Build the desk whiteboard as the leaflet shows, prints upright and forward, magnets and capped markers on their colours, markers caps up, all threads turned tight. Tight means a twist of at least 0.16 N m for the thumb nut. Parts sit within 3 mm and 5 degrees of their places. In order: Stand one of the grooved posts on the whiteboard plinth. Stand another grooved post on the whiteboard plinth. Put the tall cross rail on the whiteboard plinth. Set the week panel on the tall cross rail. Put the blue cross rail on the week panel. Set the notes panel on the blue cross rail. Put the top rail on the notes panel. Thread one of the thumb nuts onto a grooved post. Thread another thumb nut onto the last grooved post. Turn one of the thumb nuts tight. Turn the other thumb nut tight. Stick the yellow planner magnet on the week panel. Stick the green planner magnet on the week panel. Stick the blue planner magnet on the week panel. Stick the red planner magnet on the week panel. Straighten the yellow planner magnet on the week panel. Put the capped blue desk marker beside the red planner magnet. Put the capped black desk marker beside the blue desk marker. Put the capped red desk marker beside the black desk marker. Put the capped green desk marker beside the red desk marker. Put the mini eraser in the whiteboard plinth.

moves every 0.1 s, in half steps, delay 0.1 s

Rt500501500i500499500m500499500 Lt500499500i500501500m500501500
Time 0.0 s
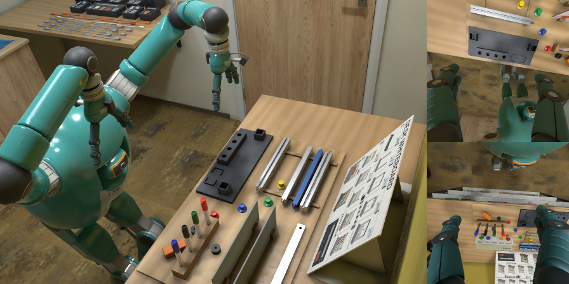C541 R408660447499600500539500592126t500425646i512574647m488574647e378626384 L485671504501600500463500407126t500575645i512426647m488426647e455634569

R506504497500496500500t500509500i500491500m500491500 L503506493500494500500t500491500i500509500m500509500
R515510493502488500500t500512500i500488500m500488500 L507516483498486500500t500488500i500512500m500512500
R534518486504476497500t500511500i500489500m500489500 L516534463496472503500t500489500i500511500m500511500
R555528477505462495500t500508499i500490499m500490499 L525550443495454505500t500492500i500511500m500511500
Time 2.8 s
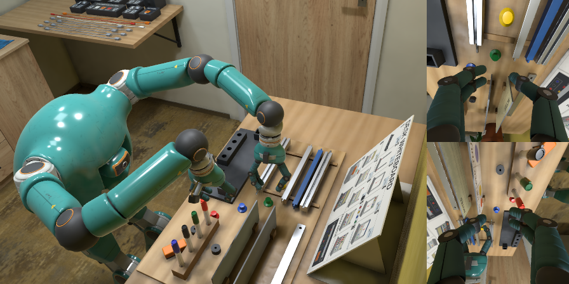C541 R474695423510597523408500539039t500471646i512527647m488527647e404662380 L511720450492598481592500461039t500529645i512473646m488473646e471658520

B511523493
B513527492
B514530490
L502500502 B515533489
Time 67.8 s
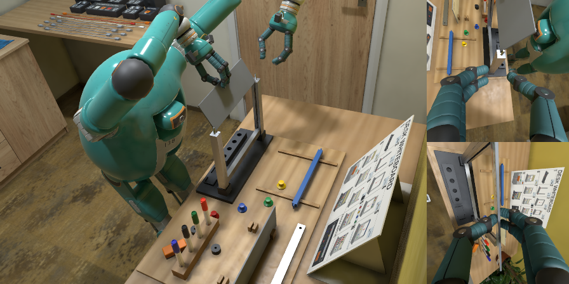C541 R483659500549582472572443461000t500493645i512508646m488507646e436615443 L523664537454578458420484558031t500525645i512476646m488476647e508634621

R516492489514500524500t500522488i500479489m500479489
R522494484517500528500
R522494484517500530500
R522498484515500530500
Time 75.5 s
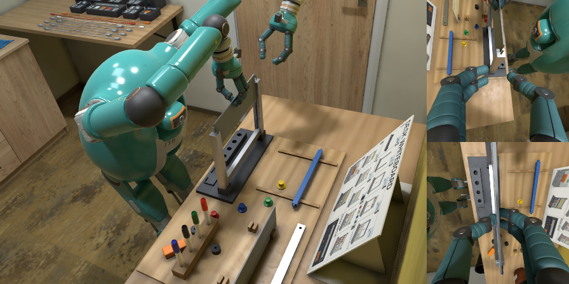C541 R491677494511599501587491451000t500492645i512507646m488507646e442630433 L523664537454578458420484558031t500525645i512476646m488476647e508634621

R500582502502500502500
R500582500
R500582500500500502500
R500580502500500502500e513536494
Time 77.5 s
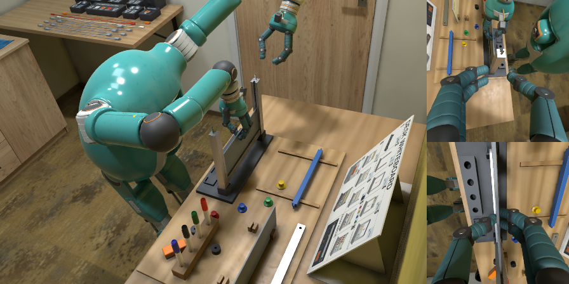C541 R491706494509600502587494451000t500492645i512507646m488507646e446644429 L523664537454578458420484558031t500525645i512476646m488476647e508635621

Rt500505498i500496498m500496498 L509520478501498496500
Rt500499500i500501500m500501500 L514538459503496491500
Rt500498500i500502500m500502500 L521552444504496487500
Rt500497500i500503500m500503500 L526562435505496483500
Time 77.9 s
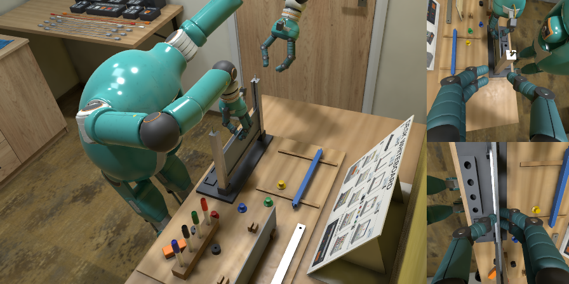C541 R491706495509600502587494451002t500490646i512509646m488509647e446644429 L526672529459582459418488556031t500525645i512476646m488476647e511635616

R500500500t500496500i500504500m500504500 L529564430505494481500
R498486500t500488500i500510500m500510500 L531564428505492481500e520494446
R498466498t500490500 L531562428503492481500e520494438
R495436495 L531560428503494479500e518498438
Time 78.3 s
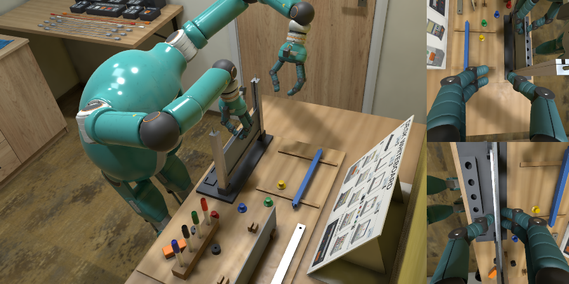C541 R491702494509600502587493451019t500481646i512517646m488517646e446642429 L534686513473588461415497552031t500525645i512476646m488476647e516634603

R492414489502500502500t500498500 L531562428504492477500
R487404470512498500500 L531562428504492477500
R483410448524496498500 L529562428504492477500
R480420426540494498500 L527566427504490477500
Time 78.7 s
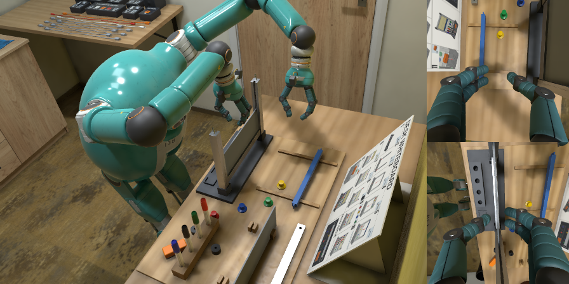C541 R488683488509599512587498451024t500479646i512520646m488520647e436637423 L541700497491592463413510548031t500525645i512476646m488476647e520635587

R476432413552492498500 L523570429504492477500e504506424
R475440407554492497500 L520572438504492477500e501508421
R475444407548492496500 L517572445503494481500e501514429
R463458409536494496500 L509570458500496488500
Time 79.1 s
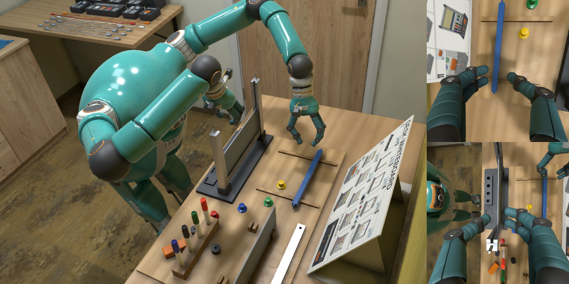C541 R482668469511586550590513459024t500479646i512520646m488520647e415646407 L546716482507594466413523543031t500525645i512476646m488476647e520638570

R451472411524496498500e414516469 L503564471501498492500
R443484414514498500500e418508479 L499548484
R444488420510498500500 L496528490
R458492442506498501500 L498514498
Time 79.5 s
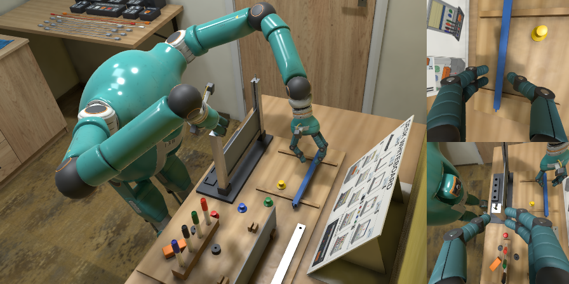C541 R471663451511578562591517463024t500479646i512520646m488520647e397649402 L546727477511594466413526543031t500525645i512476646m488476647e521643563

R474494464504500499500
R489500484
hold
R500500500
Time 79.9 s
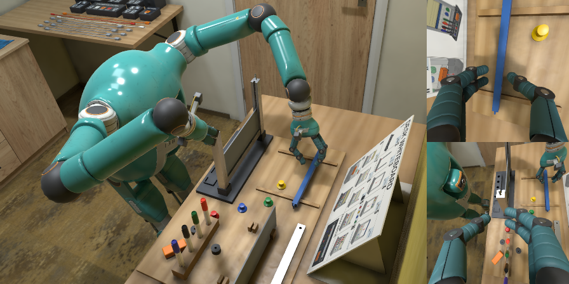C541 R467662446511577563591517463024t500479646i512520646m488520647e393649402 L546727478511593466413526542031t500525645i512476646m488476647e521643563

hold
L500500498t500498500i500503500m500503500
L499506496500498500500t500494498i500505499m500505498
L501516494t500498500i500502500m500503500
L500530490t500492497i500506498m500507498
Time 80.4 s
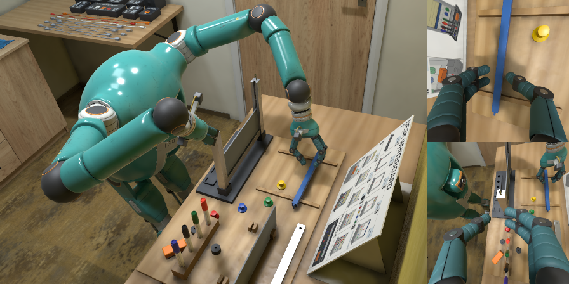C541 R467662446511577563591517463024t500479646i512520646m488520647e393649402 L546729477511593466413526542024t500521645i512479646m488479646e521644562

L498538488t500501501i500499501m500499501
L497534492i500499501m500499501
L497520494
L500510498m500499500
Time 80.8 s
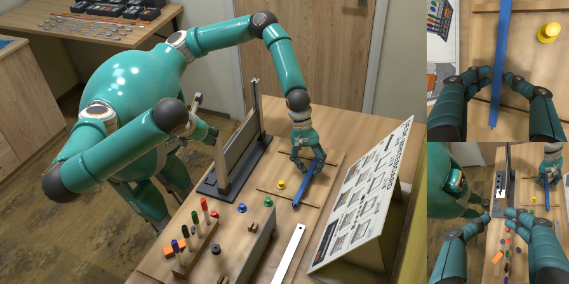C541 R467662446511577563591517463024t500479646i512520646m488520647e393649402 L545736475511593466413526542024t500521645i512479647m488479647e521648559

L500504500
hold
hold
Lt500495500i500505500m500505500
hold
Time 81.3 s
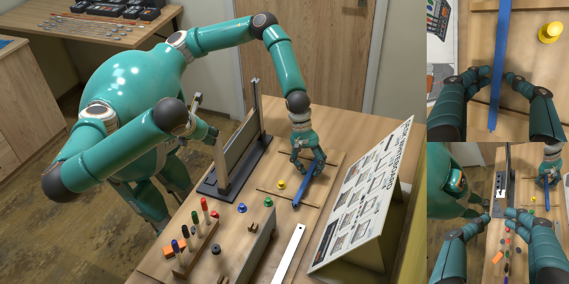C541 R467662446511577563591517463024t500479646i512520646m488520647e393649402 L545736475511593466413526542024t500521645i512480647m488480646e521648559

Lt500495500i500506500
Lt500495500i500506500m500505500
Lt500495500i500506500m500505500
Lt500501500i500501500m500505500
Lt500491496i500508497m500506498
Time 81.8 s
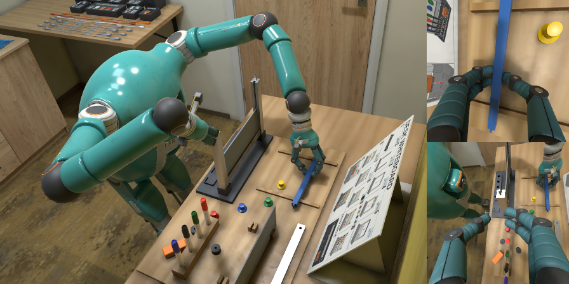C541 R467662446511577563591517463024t500479646i512520646m488520647e393649402 L545736475511593466413526542013t500516646i512485648m488485647e521648559

Lt500481491i500515493m500513494
Lt500473485i500520490m500518491
Lt500474486
Li500519491m500518492
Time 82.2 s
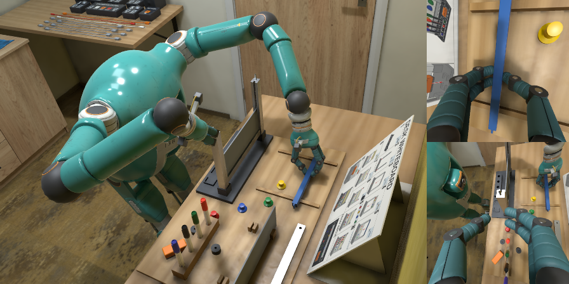C541 R467662446511577563591517463024t500479646i512520646m488520647e393649402 L545736475511593466413526542010t500514645i512487646m488487646e521648559

hold
hold
L500486500
L500466500
L494438503500498502500e492464511
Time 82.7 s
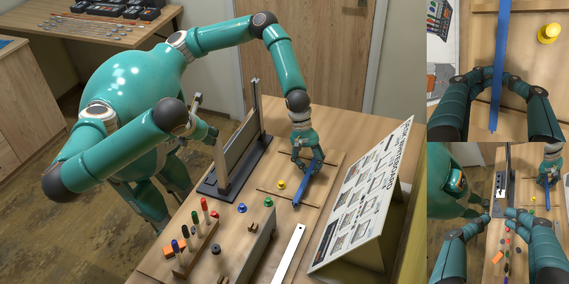C541 R467662446511577563591517463024t500479646i512520646m488520647e393649402 L545733475511593466413526542010t500514645i512487646m488487646e521646560

L487418506501498504500e487450520
L471408511503500508500
L458410517508500513500
L453410520508500515500
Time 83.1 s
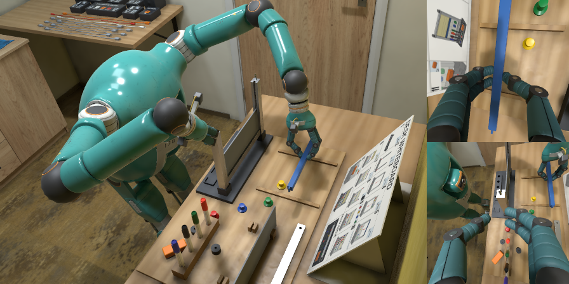C541 R467662446511577563591517463024t500479646i512520646m488520647e393649402 L539713477506595469411519542010t500514645i512487646m488487646e518636565

L451412520508500515500
L451410520509500517500e481458517
L448412519509502517500
L451412520508502515500
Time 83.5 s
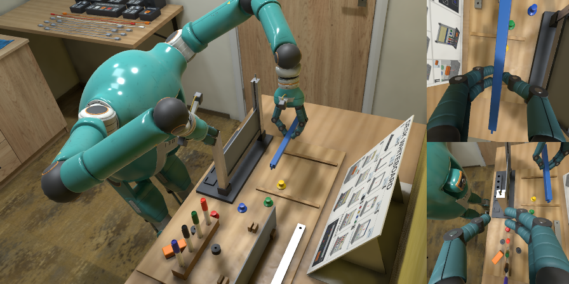C541 R467662446511577563591517463024t500479646i512520646m488520647e393649402 L527693482495597475410506543010t500514645i512487646m488487646e514627569

L451414520510500515500
L449414520511500516500
L447422521509500517500e478468504
L445438525508500515500
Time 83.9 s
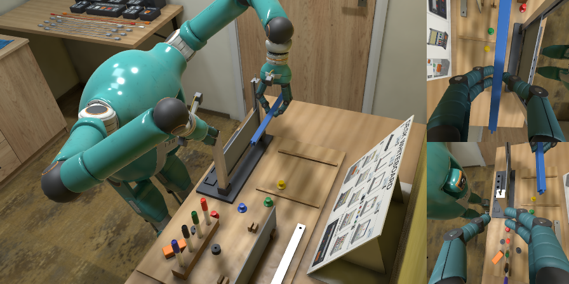C541 R467662446511577563591517463024t500479646i512520646m488520647e393649402 L516675487483597482410493543010t500514645i512487646m488487646e510620571

L444456527508500515500
L446476527508500515500
L450488526506500513500
L456498525506500513500
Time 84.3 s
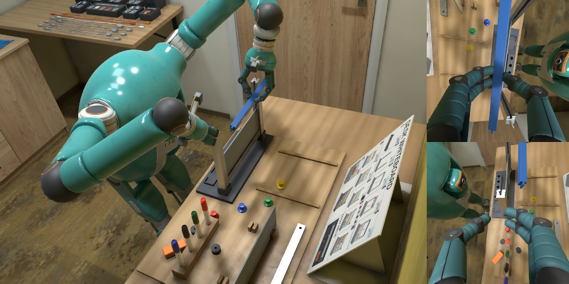C541 R467662446511577563591517463024t500479646i512520646m488520647e393649402 L503668494474596487411481542010t500514645i512487646m488487646e509617575

L461502523506500511500e496494513
L472504515505500507500
L483502509503500504500
R500500500 L491502506
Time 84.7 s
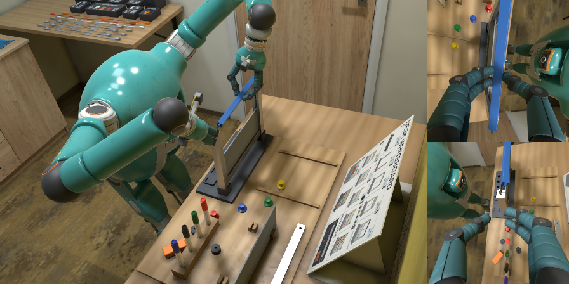C541 R467662446511577563591517463024t500479646i512520646m488520647e393649402 L497669498468594491413475542010t500514645i512487646m488487646e508616577

hold
hold
L502498498
hold
L500500500
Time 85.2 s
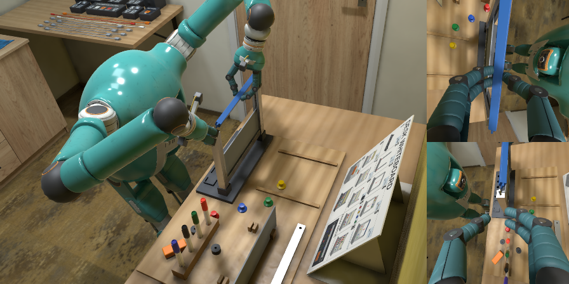C541 R467662446511577563591517463024t500479646i512520646m488520647e393649402 L496669498468594491413475542010t500514645i512487646m488487646e508616577

hold
L500504502504500501500
L500506502507502503500
L500508502507502503500
L498508502
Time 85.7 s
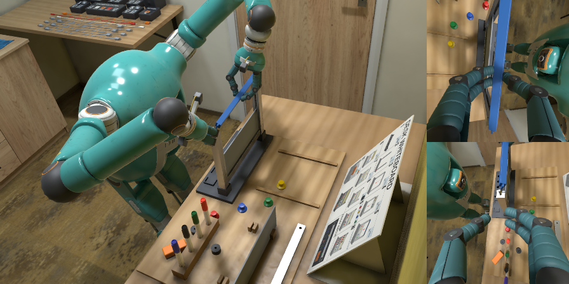C541 R467662446511577563591517463024t500479646i512520646m488520647e393649402 L496670498467594494413472541010t500514645i512487646m488487646e509617576

L498510500502500500500
L498510498
L497506494
L497504494498500500500
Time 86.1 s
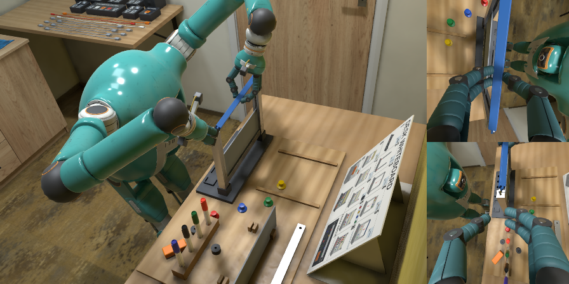C541 R467662446511577563591517463024t500479646i512520646m488520647e393649402 L496672498467594495413471541010t500514645i512487646m488487646e509617575

L499506496496500503500
L500508500494500503500
L500506500496500503500
L500506500
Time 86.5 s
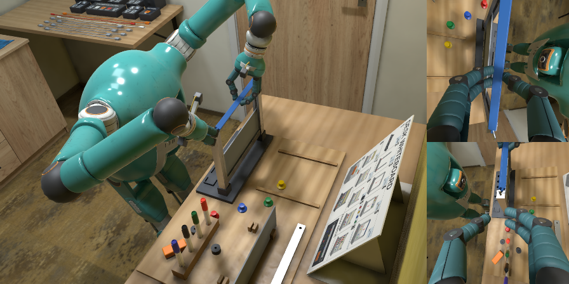C541 R467662446511577563591517463024t500479646i512520646m488520647e393649402 L496673497465593493414471542010t500514645i512487646m488487646e510619576

L500508500
L500500500
L500500500500500500500
hold
hold
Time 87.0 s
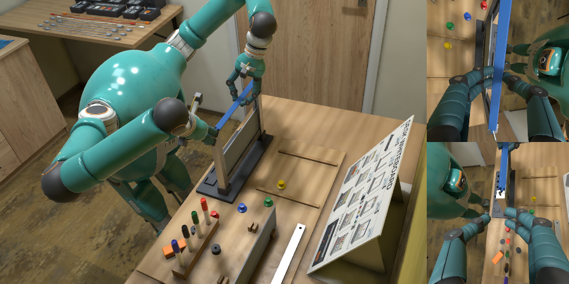C541 R467662446511577563591517463024t500479646i512520646m488520647e393649402 L496674497465593493414471542010t500514645i512487646m488487646e510619576

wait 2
L500500500498500498500
L498500502492500489500i500519492m500519491
L497500505488500478500
L495500505485500472500
L495500505483500472500
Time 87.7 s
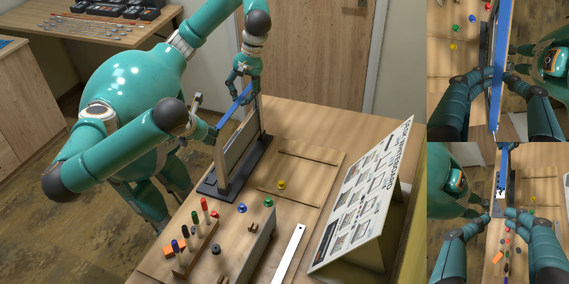C541 R467662446511577563591517463024t500479646i512520646m488520647e393649402 L495674498476596486412484544010t500514645i512487646m488487646e508616581

L495502505483500472500
L497504505485500472500e495496529
L496508503486500474500e502506524
L496512503489500480500e507510517
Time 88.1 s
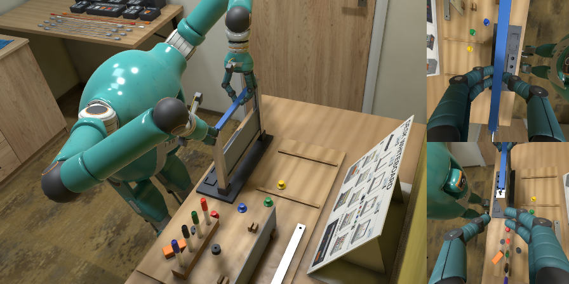C541 R467662446511577563591517463024t500479646i512520646m488520647e393649402 L495674498496597474411509544010t500514645i512487646m488487646e507615588

L498514502494500489500
L498514500497500496500
L500510500
hold
